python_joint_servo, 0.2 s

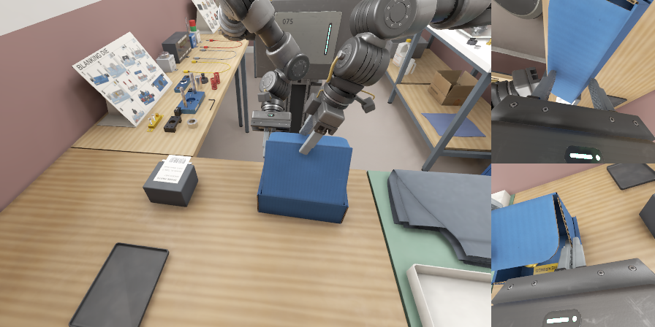R joints 118 -11 -133 125 -76 -43 52, 553 -78 128, 83 0 -56, -1 -100 -1, 2. L joints 110 14 -101 85 -63 27 81, 568 18 200, -1 -38 -93, 100 3 -2, 63. Torso joints 704. Base. Camera 1053 -21 578, -70 -17 -69, -19 98 -5
right.servo_j([2.057, -0.193, -2.318, 2.178, -1.331, -0.753, 0.904])
right.gripper.move(0.002)
left.servo_j([1.928, 0.245, -1.761, 1.484, -1.095, 0.465, 1.414])
left.gripper.move(0.063)
torso.move(0.704)
base.move(0.000, 0.000, 0.000)

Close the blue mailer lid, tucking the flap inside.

right.servo_j([2.060, -0.190, -2.317, 2.182, -1.331, -0.759, 0.906])
right.gripper.move(0.000)
left.servo_j([1.922, 0.243, -1.767, 1.482, -1.095, 0.465, 1.409])
left.gripper.move(0.062)
base.move(0.000, 0.000, 0.001)
